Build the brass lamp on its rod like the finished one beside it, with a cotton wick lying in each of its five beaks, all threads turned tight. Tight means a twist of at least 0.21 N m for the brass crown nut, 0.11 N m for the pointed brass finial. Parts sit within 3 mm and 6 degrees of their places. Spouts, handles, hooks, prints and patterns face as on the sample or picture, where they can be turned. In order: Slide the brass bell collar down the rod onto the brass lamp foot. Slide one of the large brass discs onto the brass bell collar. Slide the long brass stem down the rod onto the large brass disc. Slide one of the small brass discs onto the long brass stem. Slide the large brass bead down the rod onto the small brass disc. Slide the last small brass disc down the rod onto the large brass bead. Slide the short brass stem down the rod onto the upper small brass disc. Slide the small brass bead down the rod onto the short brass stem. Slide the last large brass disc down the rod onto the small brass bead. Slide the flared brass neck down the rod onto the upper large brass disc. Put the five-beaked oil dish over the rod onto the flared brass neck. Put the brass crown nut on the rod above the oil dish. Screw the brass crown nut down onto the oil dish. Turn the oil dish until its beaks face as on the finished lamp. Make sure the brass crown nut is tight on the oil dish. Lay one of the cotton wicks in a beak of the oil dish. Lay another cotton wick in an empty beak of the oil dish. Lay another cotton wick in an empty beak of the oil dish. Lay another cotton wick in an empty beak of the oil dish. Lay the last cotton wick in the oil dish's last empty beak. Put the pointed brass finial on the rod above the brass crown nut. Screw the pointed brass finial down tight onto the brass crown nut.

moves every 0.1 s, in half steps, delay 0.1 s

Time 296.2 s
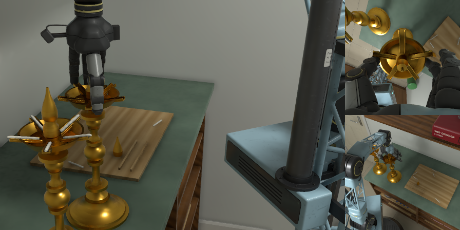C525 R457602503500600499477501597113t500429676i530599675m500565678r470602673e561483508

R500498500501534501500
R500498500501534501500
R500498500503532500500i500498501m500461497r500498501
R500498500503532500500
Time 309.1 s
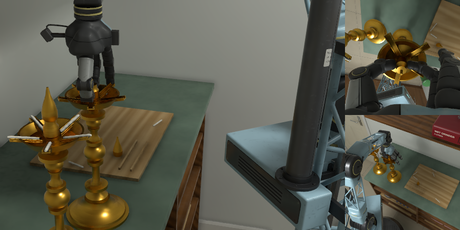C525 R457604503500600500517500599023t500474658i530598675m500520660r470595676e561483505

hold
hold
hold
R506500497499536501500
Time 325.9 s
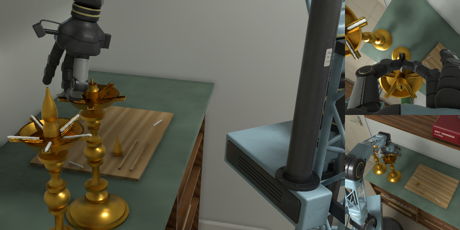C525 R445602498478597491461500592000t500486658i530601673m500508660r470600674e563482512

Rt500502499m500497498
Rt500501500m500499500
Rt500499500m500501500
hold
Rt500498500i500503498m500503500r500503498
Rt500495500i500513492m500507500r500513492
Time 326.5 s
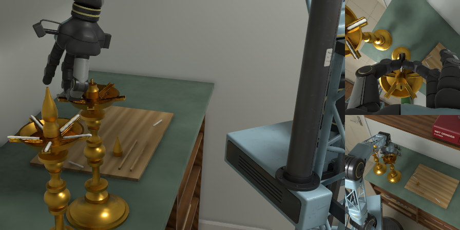C525 R445602498477597491461500592000t500486658i530601673m500509660r470600674e563482512

Rt500492500i500516489m500509500r500518488
Rt500494500i500516489r500518488
Rt500497500i500512491r500513491
Ri500508494
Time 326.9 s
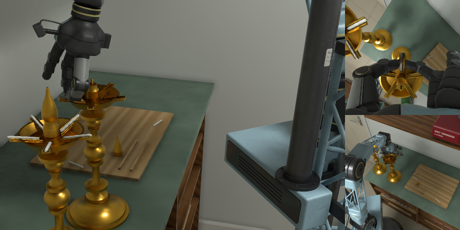C525 R445602498477597491461500592015t500479658i530618662m500517660r470619662e563482512

Rr500503497
Ri500501498r500501499
Rr500501499
Ri500503497r500505496
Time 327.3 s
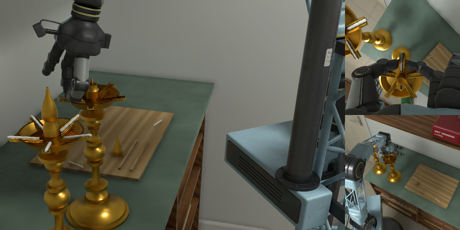C525 R445602498477597491461500592016t500479658i530622660m500518660r470621660e563482512

Rr500504496
Ri500505496r500502498
Ri500505496
R503494500i500503497
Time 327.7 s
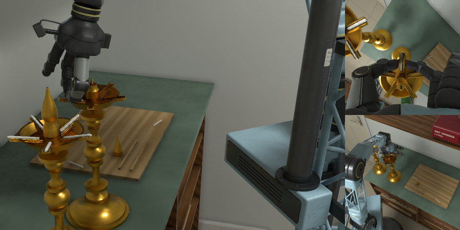C525 R445602498477597491461500592016t500479658i530623658m500518660r470625657e563482512

R503484500i500501499
R501468504500498500500
R500454511i500502498
R498456530501494499500
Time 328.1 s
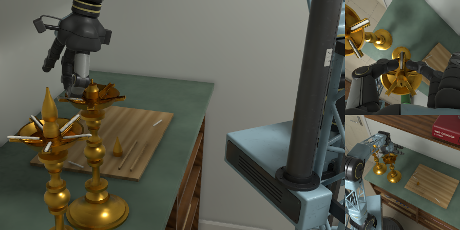C525 R445598499477597490460500592016t500479658i530623658m500518660r470625657e566482512

R498470555501490496500
R497492581503486494500
R500510598503482494500
R506528603503480494500i500503497
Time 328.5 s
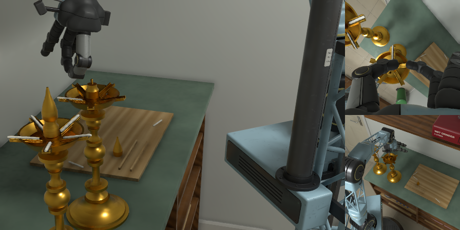C525 R445593511481598490453499588016t500479658i530623659m500518660r470625657e565482516

R513542602504480493500
R518556594504480493500
R520570581504480493500
R516582571506480494500
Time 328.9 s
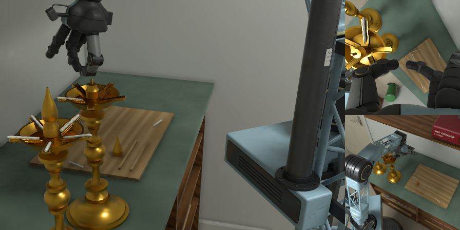C525 R448603532487599490440500580016t500479658i530622659m500518660r470625657e559485523

R509592558507480496500
R504600547507480496500
R502602540506482494500
R499604537506482494500
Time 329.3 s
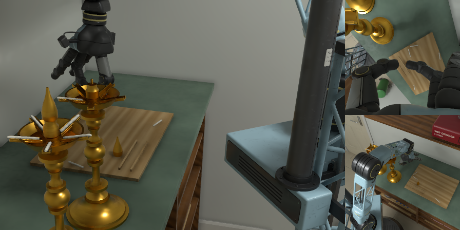C525 R449623544492599492428500570016t500479658i530622659m500518660r470625657e548491531

R498604535507480496500
R498604535506480497500
R498604535506482497500
R497600534506482497500
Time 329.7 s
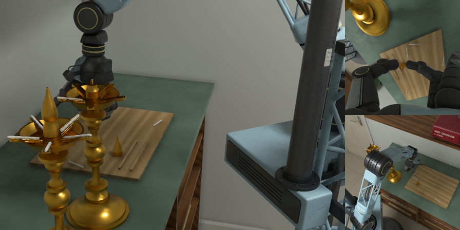C525 R449645552497600495419500559016t500479658i530622659m500518660r470625657e534501539

R495592530506482497500
R495578527507486499500
R498564521506488500500
R498546513504492499500
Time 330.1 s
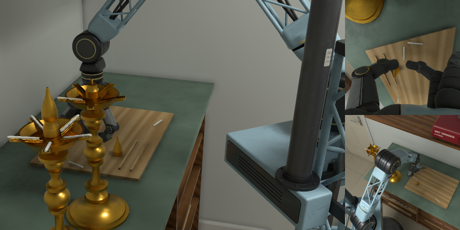C525 R448664558499600499413500549016t500479658i530622659m500518660r470625657e524510544

R498528507503494500500
R499514504
hold
R501500501
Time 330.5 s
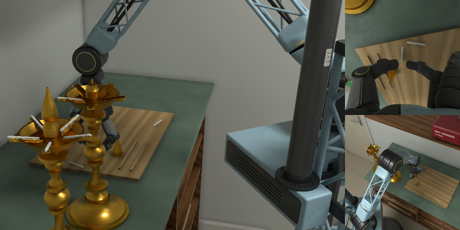C525 R447670560500600500411500545016t500479658i530622659m500518660r470625657e522513545

R500500500
hold
R500500500
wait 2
R500506500
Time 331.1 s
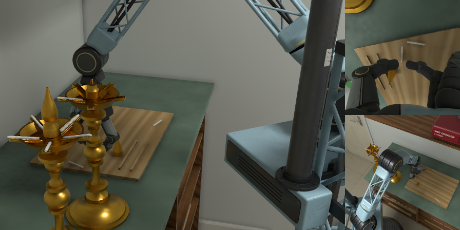C525 R447670560500600500411500545016t500479658i530622659m500518660r470625657e522513545

R501516501
R501530501
R501540501
R500542500
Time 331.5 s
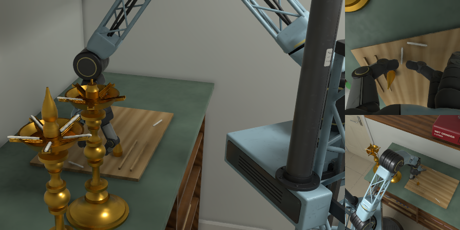C525 R448676560500600500411500545016t500479658i530622659m500518660r470625657e519516546

R500536500
R501526499
R501516501
R500508500
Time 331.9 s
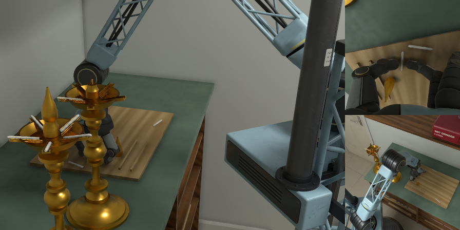C525 R448682560500600500411500545016t500479658i530622659m500518660r470625657e515519547

R500506500
hold
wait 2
Rt500502500i500502498m500498500
Rt500505500m500495500
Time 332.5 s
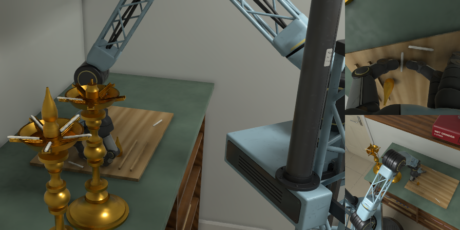C525 R447682560500600500411500545016t500479658i530622659m500518660r470625657e515520547

Rm500495500
Rt500504500i500503497m500495500
Rt500504500m500495500
Rm500495500
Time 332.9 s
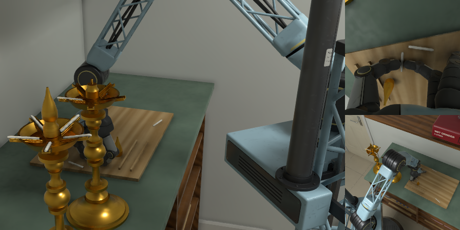C525 R447682560500600500411500545006t500484658i530621660m500513660r470625657e515520547

Rt500504500m500495500
Rt500504500m500496500
Rt500499500m500499500
Rt500501498i500503498m500496497r500498502
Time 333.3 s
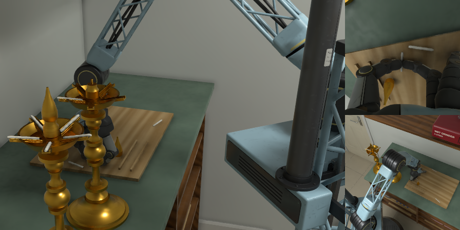C525 R448682560499600500411500545000t500487659i530621660m500509661r470625657e515520547

Rt500502498i500498501m500494496r500493506
Ri500495504m500495497
Ri500492506r500492506
Ri500492506r500492506
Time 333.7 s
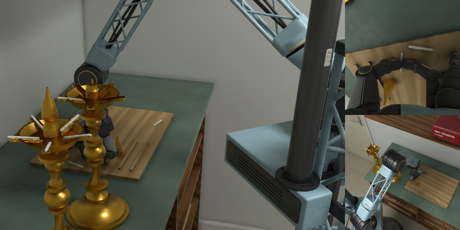C525 R447682560499600500411500545000t500486658i530619662m500508660r470619662e515520547

R501498501i500492506r500492506
R503492500i500492505r500492506
R503480500i500492505r500492505
R501466499i500492505r500493505
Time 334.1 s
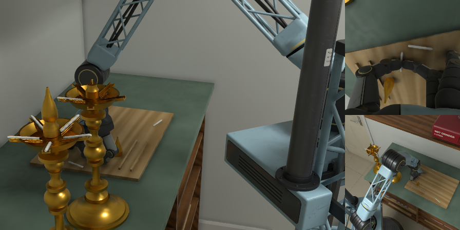C525 R448681560499600500411499545000t500486658i530611668m500508660r470612668e516519547

R501446499i500492505r500494503
R503432497500504497500i500493504r500495503
R510422493500510497500
R514416486503518497500r500496502
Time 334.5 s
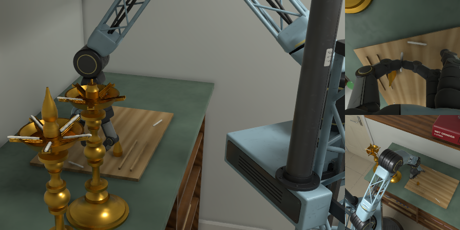C525 R448667559500600500412500548000t500486658i530601673m500508660r470604672e523511543

R524406479504526496500
R529398475504534496500
R530396476504536496500
R531394478504536493500
